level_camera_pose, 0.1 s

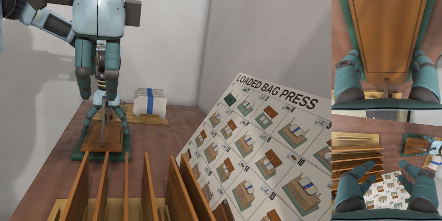R -97 68 385, -7 93 37, -16 -37 91, 50, tips 19 -33 131, 19 33 131, -19 33 131, -19 -33 131. L -171 297 767, 0 100 0, -99 1 -15, 112, tips 19 67 131, 19 -68 130, -19 -67 130, -19 67 131. Base. Camera 333, 3 27 96, 100 -10 0
R476517346493593537484463591050t500500500i500500500m500500500r500500500 L457574442500600500401501485112t500500500i500500500m500500500r500500500 B500500500

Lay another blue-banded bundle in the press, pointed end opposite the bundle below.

R476517346493593537484463591051 L457571442t500502499i500498499m500498499r500502499
